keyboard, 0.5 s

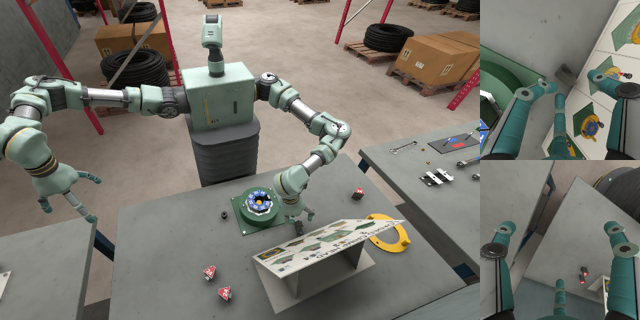R -480 548 347, 0 100 0, 95 0 30, 142, tips 0 -82 147, 71 41 147, -71 41 147. L 214 776 416, 27 96 1, 95 -26 -19, 39, tips 0 56 147, 12 -6 147, -12 -7 147. Base. Camera 1702, 0 73 69, 100 0 0

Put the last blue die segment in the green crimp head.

L> d2 f5 s2 k2 q5 l1
